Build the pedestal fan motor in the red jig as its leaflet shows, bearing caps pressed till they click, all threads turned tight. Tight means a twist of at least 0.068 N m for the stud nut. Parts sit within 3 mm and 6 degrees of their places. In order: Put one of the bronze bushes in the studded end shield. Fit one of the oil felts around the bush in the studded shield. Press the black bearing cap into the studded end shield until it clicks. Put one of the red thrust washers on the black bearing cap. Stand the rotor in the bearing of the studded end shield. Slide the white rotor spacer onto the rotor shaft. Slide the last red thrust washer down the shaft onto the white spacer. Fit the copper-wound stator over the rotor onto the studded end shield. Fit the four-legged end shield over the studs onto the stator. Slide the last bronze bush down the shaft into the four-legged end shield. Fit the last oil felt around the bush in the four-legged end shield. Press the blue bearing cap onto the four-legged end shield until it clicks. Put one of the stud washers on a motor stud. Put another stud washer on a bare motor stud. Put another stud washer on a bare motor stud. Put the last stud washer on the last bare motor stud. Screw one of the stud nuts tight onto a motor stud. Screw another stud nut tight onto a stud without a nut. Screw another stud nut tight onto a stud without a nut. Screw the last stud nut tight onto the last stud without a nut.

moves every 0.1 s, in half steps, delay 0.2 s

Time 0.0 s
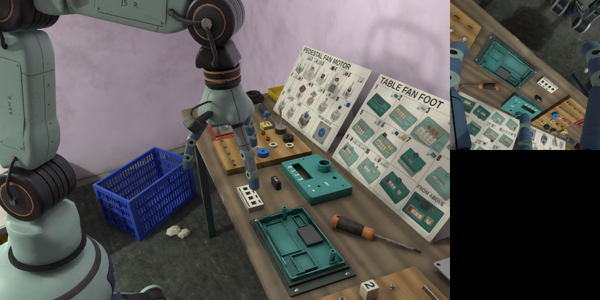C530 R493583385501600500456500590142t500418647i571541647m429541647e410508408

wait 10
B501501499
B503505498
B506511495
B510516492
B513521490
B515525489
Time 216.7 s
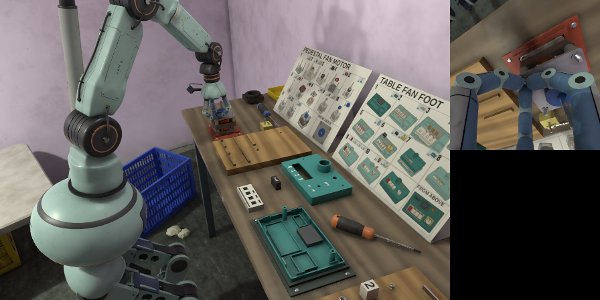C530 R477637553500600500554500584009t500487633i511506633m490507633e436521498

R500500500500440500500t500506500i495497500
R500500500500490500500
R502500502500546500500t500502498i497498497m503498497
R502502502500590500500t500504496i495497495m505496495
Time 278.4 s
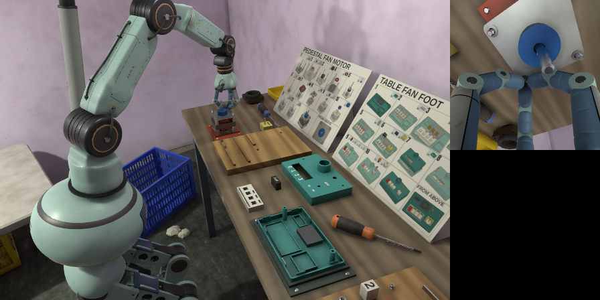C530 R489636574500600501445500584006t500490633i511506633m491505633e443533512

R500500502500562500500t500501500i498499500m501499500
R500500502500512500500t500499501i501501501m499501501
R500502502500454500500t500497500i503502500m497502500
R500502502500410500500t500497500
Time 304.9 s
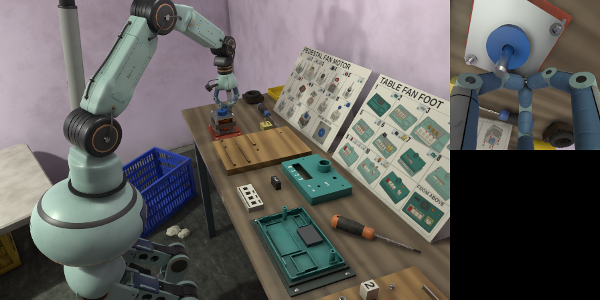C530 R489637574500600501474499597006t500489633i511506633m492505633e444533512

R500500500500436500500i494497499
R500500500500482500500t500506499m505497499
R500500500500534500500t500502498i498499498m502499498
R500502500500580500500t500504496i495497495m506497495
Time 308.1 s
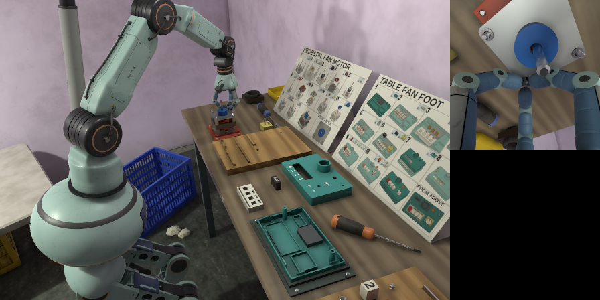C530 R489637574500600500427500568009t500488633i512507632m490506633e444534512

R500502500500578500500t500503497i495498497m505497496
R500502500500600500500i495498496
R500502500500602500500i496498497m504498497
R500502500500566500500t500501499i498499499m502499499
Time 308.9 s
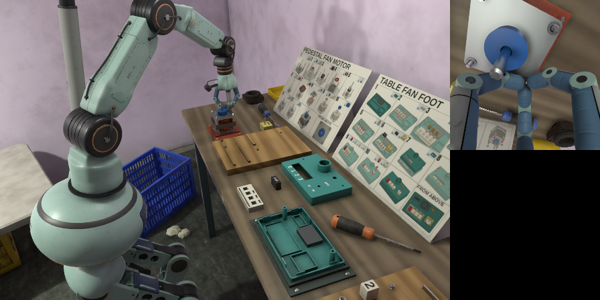C530 R489637574500600500481500598006t500490633i511506632m492505633e444534512

R500500500500400500500t500505499i497499500m503498500
R500498500500434500500i495498500m505498500
R500500500500482500500t500505500i495498500m505498500
R500500500500534500500t500501499i499500499m501500499
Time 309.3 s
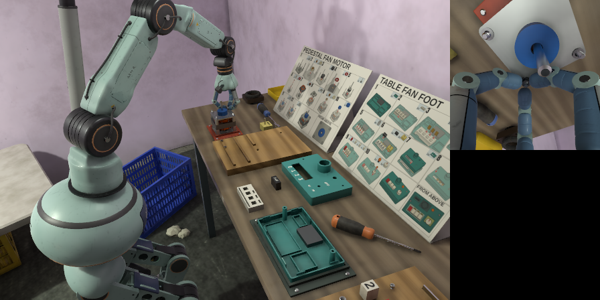C530 R489637574500600501423500563008t500490633i512506633m490505633e444534512

R498502500500578500500t500503497i495497496m504497496
R498504500500600500500t500504496m505497495
R500502500500600500500t500503498i496498497m504497497
R500502500500568500500t500501500i498500500m501499500
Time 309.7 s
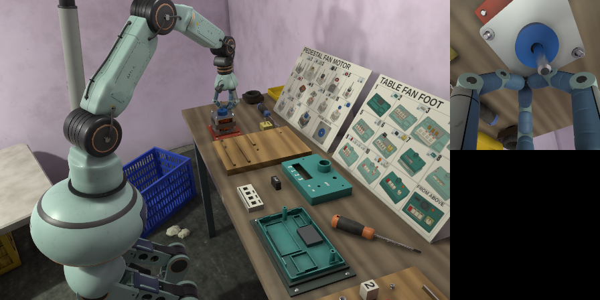C530 R489637574500600501441500580005t500490633i511506633m492505633e443533512

R500502502500520500500t500499501i501501501m499500501
R500502502500466500500t500497501i503502501m497502501
R500502502500420500500t500497500
R500502500500400500500i501501500
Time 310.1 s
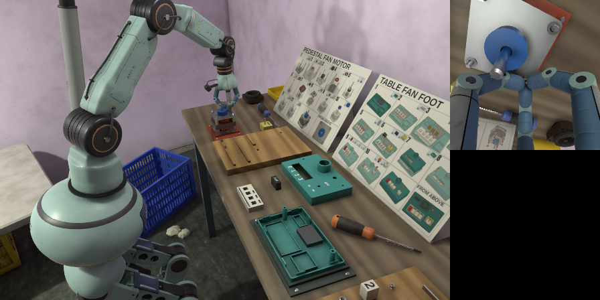C530 R489637574501600501481500598005t500490633i511506633m492505633e443533512

R500500500500400500500t500504499i496498499m504497499
R500500500500436500500t500505500i495498499
R500500500500480500500t500505500i495498499m505497499
R500500500500534500500t500501499i498499498m502499498
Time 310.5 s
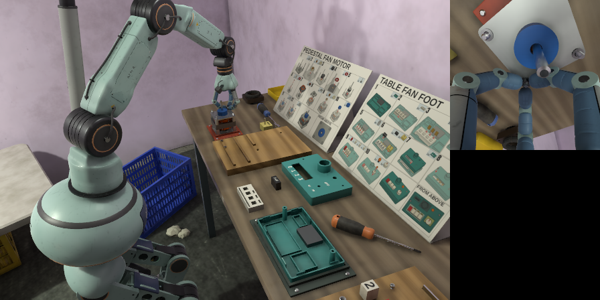C530 R489637574500600501427500568009t500488633i512507633m490506633e444533512

R500502500500578500500t500503497i495497496m505497496
R500502500500598500500
R500502500500600500500i495498497
R500502500500568500500t500501499i498499499m502499499
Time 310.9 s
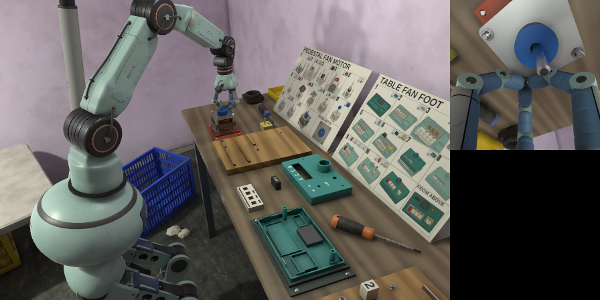C530 R489637574501600501448500586006t500490633i511506633m492505633e443533512

R500502502500520500500t500499500i501500500m499501500
R500502502500464500500t500497500i503502500m497502500
R500500500500422500500
R500500500500402500500
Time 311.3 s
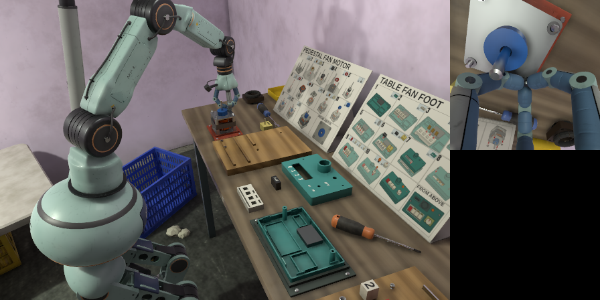C530 R489637574501600501480499598006t500489633i511505633m491505633e443533512

R500500500500400500500t500504500i496499500m504498500
R500500500500434500500t500506500i495498500
R500500500500480500500m505497500
R500500500500534500500t500501499i499499499m502499499
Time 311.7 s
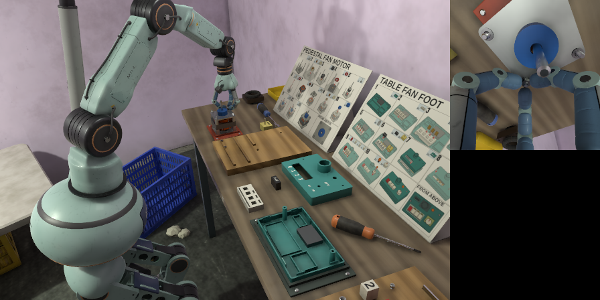C530 R489637574500600501427500568010t500488633i513507633m489506633e444533512

R500502500498580500500t500503496i495497495m506497495
R500502500498600500500
R500502500500602500500t500503498i496498497m504497496
R500502500502566500500t500501500i498500500m501499500
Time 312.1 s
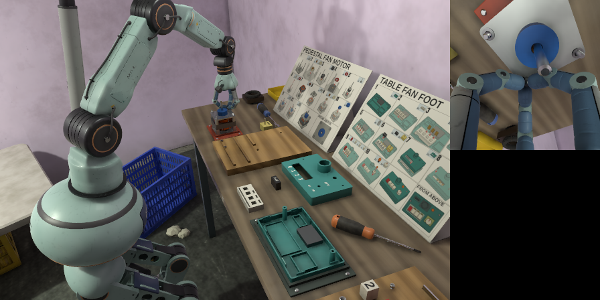C530 R489637574500600500440500580005t500490633i511506633m492505633e444534512

R500502500500518500500t500499501i501501501m499500501
R500502502500466500500t500497501i503502501m497502501
R498502502500420500500t500496501m496502501
R500502500500400500500
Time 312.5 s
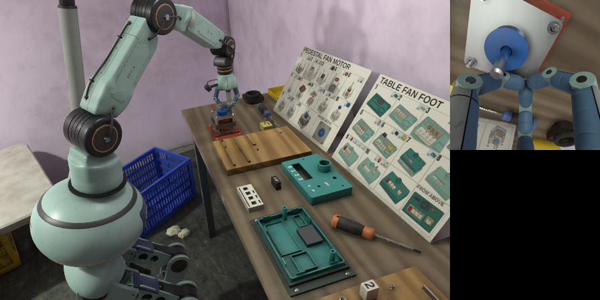C530 R489637574501600500481500598005t500490633i511506633m492505633e444534512

R500500500500398500500t500504499i496498499m504497499
R500500500500436500500t500506499i495498499
R500500500500482500500t500506499i495498499
R500500500500534500500t500501499i498500499m502499498
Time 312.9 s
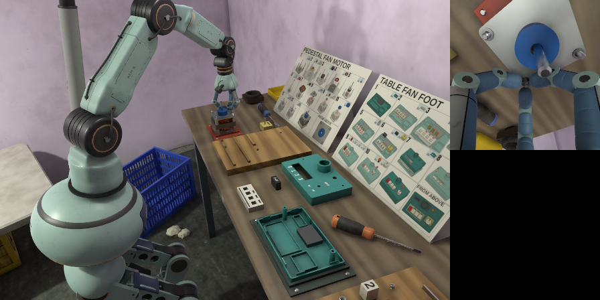C530 R489637574500600501422500563007t500489633i512506633m491506633e444534512

R500502500500578500500t500503497i495497496m506497495
R500502500500600500500
R500500500500600500500i495498497m505498497
R500500500500566500500t500501499i498499499m502499499
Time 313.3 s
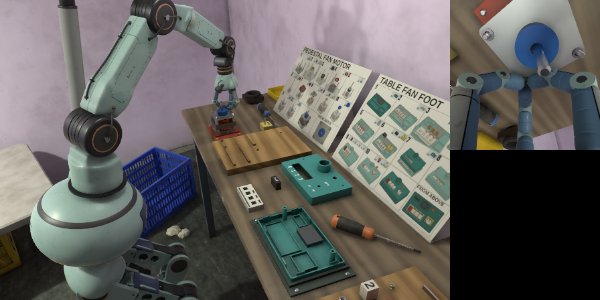C530 R489637574500600501449500586006t500490633i512506633m492505633e444534512

R500500500500520500500t500499500i501501500m499501500
R500500502500466500500t500497500i503502500m497502500
R500502500500422500500
R500502500500400500500t500497500i501501500m497502500
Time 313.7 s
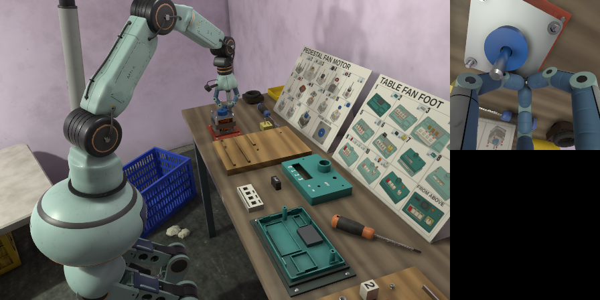C530 R489637574501600501484500599006t500490633i512506633m492505633e444533512

R500500500500400500500t500504500i496499500m504498500
R500498500500434500500t500506500i495498500
R500500500500480500500i495498500
R500500500500534500500t500501499i498499499m502499498
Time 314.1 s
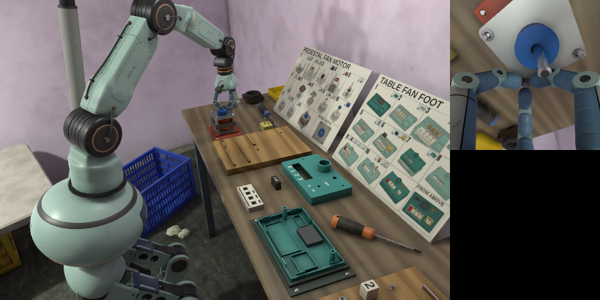C530 R489637574500600501427500568011t500487633i513507633m489506633e444534512

R500502500500580500500t500503497i495497496m506497495
R500502500500600500500
R500502500500602500500m504497496
R500502500500570500500i494498496m504496496
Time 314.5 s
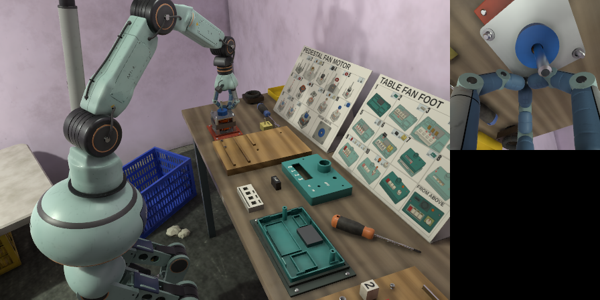C530 R489637574501600501449500586005t500491633i511506633m492505633e443533512

R500502502500526500500t500504497i493498496m505496496
Ri493498495
Rt500505497i492497495m506495495
Rm506496496
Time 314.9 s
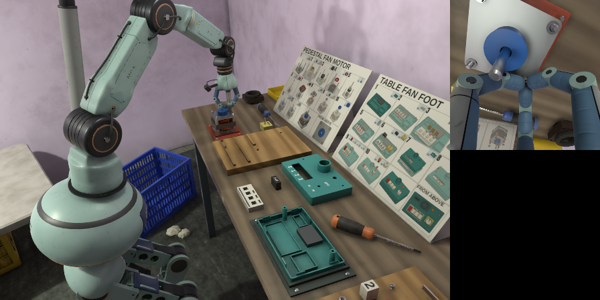C530 R489637574501600501487499599004t500491632i511505632m492505632e443533512

R500502502500496500500t500502499i497499498m502498498
R500502502500492500500t500499500i501500500m499500500
R500502502500460500500t500497500i503501500m497502500
R500502500500420500500i503502500
R500502500500402500500i501501500
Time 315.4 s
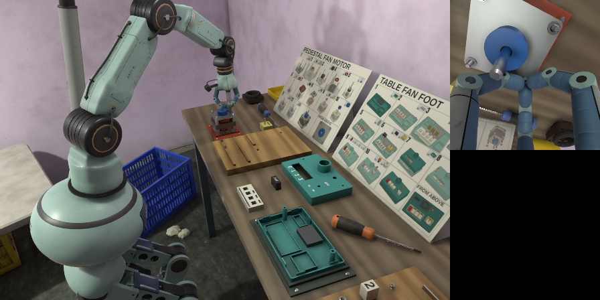C530 R489637574501600501481499598005t500490632i511505632m492505632e443533512

R500500500500400500500t500504500i496499500m503498500
R500500500500436500500t500505500
R500500500500482500500t500505500i495498500m504497500
R500500500498534500500t500501499i498499499m502499499
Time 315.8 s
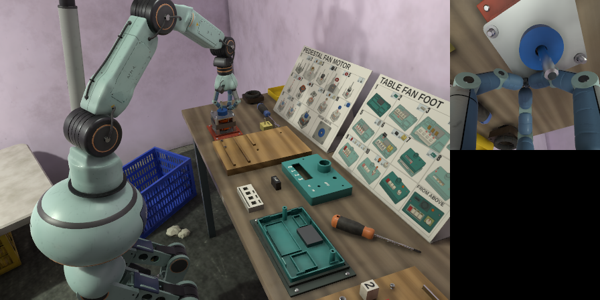C530 R489637574500600501423500563007t500490633i512506633m491506633e444534512

R500502500498578500500t500503497i495497496m505497496
R500502500500600500500
R500502500500600500500t500503498i495498497m504498497
R500502500500566500500t500501499i498499499m502499499
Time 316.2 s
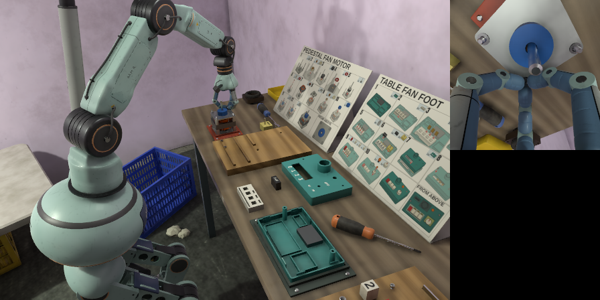C530 R489637574500600500449500586006t500490633i511505633m492505633e444534512

R500502502500518500500t500499500i501500500m499501500
R500502502500466500500t500497500i503502500m497502500
R500502500500422500500t500497500
R500500500500402500500
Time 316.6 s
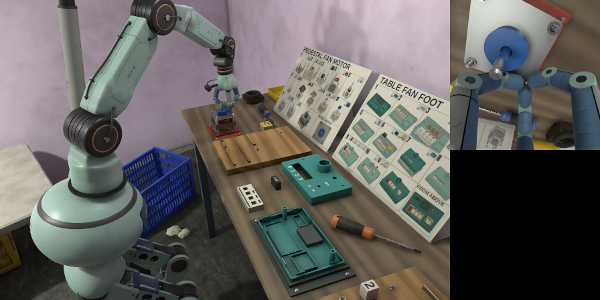C530 R489637574500600500474500597007t500489633i512505633m491506633e444534512

R500498500500400500500t500504500i496499500m503498500
R500500500500436500500t500506500i495498500m504497500
R500500500500480500500i495498500m505497500
R500500500500534500500t500501499i498499499m501499499
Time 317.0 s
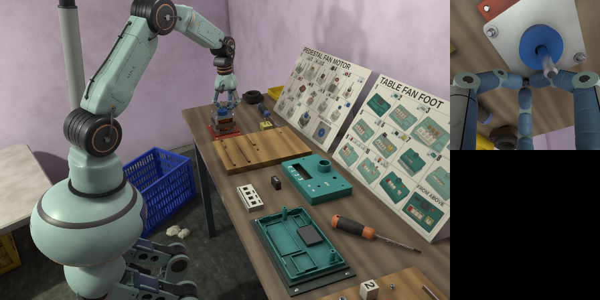C530 R489637574500600500423500564008t500489633i512507633m490506633e444534512

R500502500500578500500t500504496i494497495m505497495
R500502500500600500500
R500502500500600500500
R500502500500570500500
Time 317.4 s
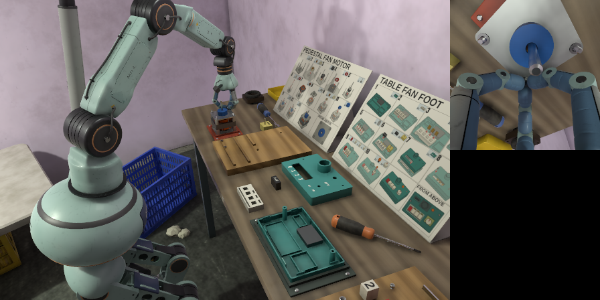C530 R489637574500600500448500586005t500491633i511506633m492505633e444534512

R500502502500526500500i493497496m505496496
hold
R500502502500500500500t500505497i492497495m507496495
Rt500506496i491497494m507495494
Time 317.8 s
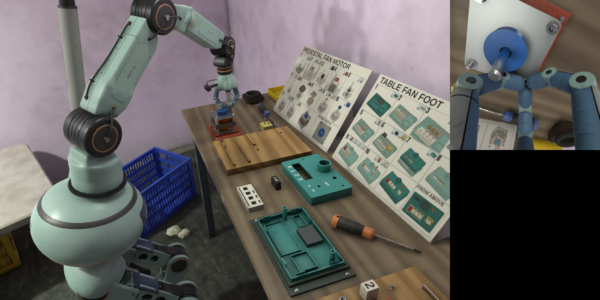C530 R489637574500600500487500599005t500491632i511505633m492505632e444534512

Rt500506497i492497495m507496495
R500502502500496500500t500502499i497499498m503498498
R500502502500492500500t500499500i501500500m499500500
R500502502500460500500t500497500i503501500m497501500
R500502500500420500500
R500500500500400500500i501501500
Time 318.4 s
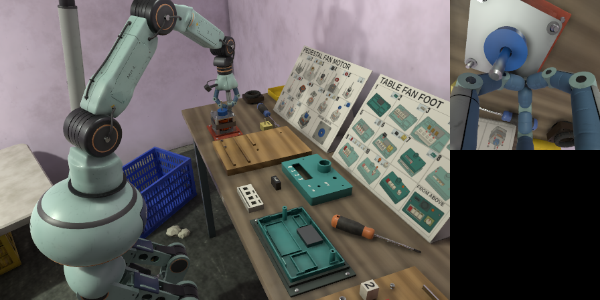C530 R489637574500600500485500599005t500490632i511505632m492505632e444534512

R500500500500402500500t500503500i496500500m503499500
R500500500500434500500t500505500i495499500m504498500
R500500500500480500500i495498500
R500500500500534500500t500500499i498499499m501499499
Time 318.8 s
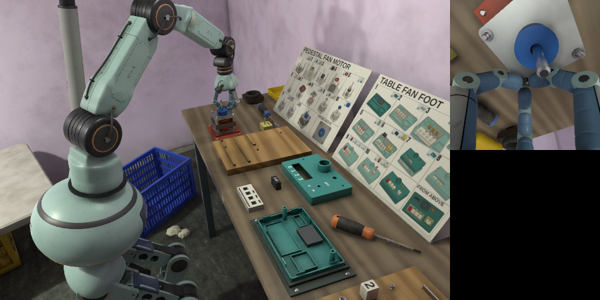C530 R489637574501600501427500568009t500488632i512506633m490506632e444534512

R500502500500580500500t500503497i495497496m505497496
R500502500500600500500
R500502500500600500500t500503498i496498497m504498497
R500502500500566500500t500501499i498499499m502499499
